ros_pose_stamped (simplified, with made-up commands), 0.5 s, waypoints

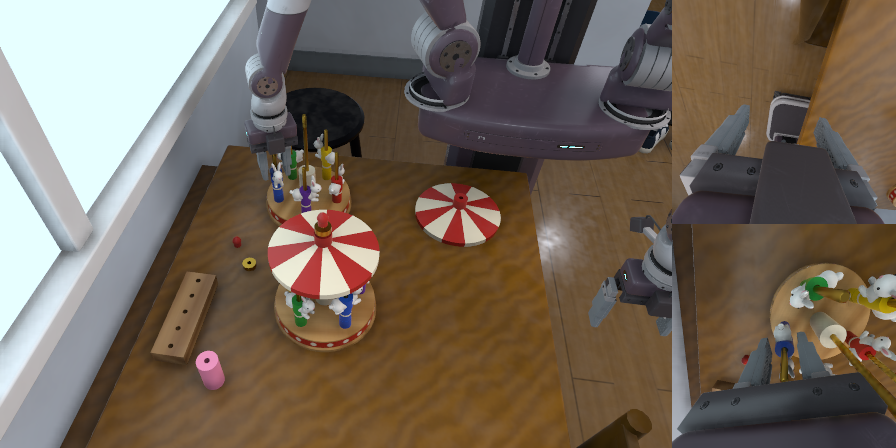R 186 -507 115, 0 0 -100, -46 89 0, 37. L 467 144 126, 0 0 -100, 0 -100 0, 94. Base. Camera 982 -248 829, -67 -11 -73, -16 99 0
right_pose: {position: {x: 0.1860, y: -0.5067, z: 0.1146}, orientation: {x: 0.239, y: -0.971, z: 0.001, w: 0.002}}
right_gripper: {position: 0.0371}
left_pose: {position: {x: 0.4668, y: 0.1435, z: 0.1265}, orientation: {x: -1.000, y: 0.000, z: 0.001, w: 0.001}}
left_gripper: {position: 0.0940}
base: {forward: 0.0000, left: 0.0000, turn_left: 0.000}

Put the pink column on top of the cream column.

right_pose: {position: {x: 0.2172, y: -0.5118, z: 0.2046}, orientation: {x: 0.169, y: -0.986, z: 0.000, w: -0.001}}
left_pose: {position: {x: 0.4665, y: 0.1445, z: 0.1265}, orientation: {x: -1.000, y: 0.000, z: 0.000, w: 0.000}}
base: {forward: 0.0002, left: -0.0003, turn_left: 0.001}
